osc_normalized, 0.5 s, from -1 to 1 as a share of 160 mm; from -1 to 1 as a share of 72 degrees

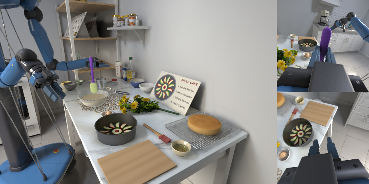R 481 -409 252, 65 -31 -70, -43 -90 0, 25. L 479 129 284, 18 -98 0, -98 -18 0, 19. Base. Camera 816 -1052 502, 0 94 -34, 100 0 0

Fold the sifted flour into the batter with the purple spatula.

[0.000, 0.000, 0.000, 0.000, 0.000, 0.000, 0.46, -0.197, 0.106, -0.062, 0.027, 0.014, 0.161, 1.00, 0.000, 0.000, 0.000]
